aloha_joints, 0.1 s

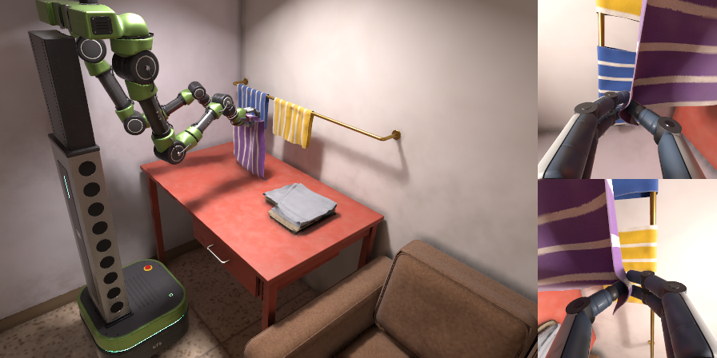R joints -11 11 109 -8 -82 11, 707 -150 1137, 98 -4 -19, 19 -1 98, 0, tips 0 -5 141, 12 7 145, -12 7 144. L joints -17 14 105 -10 -82 13, 715 79 1136, 98 -4 -19, -19 1 -98, 0, tips 0 3 145, 12 -4 147, -12 -4 147. Torso joints 727. Base. Camera -457 -1512 1747, 60 65 -47, 75 -66 4
[-0.304, 0.253, 1.832, -0.169, -1.424, 0.233, 0.00, 0.000, 0.003, 0.145, 0.012, -0.004, 0.147, -0.012, -0.004, 0.147, -0.186, 0.199, 1.906, -0.140, -1.438, 0.196, 0.00, 0.000, -0.005, 0.141, 0.012, 0.007, 0.145, -0.012, 0.007, 0.144, 0.727, 0.000, 0.000, 0.000]

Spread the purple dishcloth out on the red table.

[-0.318, 0.184, 1.884, -0.162, -1.478, 0.246, 0.00, 0.000, -0.022, 0.130, 0.012, 0.016, 0.136, -0.012, 0.015, 0.136, -0.202, 0.128, 1.957, -0.142, -1.491, 0.208, 0.00, 0.000, 0.010, 0.133, 0.012, -0.007, 0.139, -0.012, -0.005, 0.139, 0.727, 0.000, 0.000, 0.000]
